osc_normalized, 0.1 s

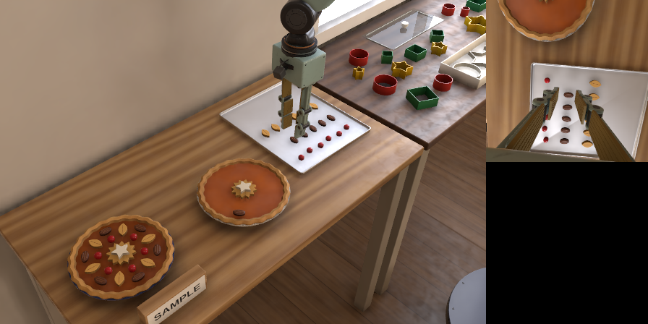R 402 -715 75, 1 1 -100, -7 -100 -1, 43. Camera 1292 67 998, -49 -55 -67, -74 67 -1

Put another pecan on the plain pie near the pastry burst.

[-0.005, -0.004, -0.027, 0.003, 0.000, -0.013, 0.51]
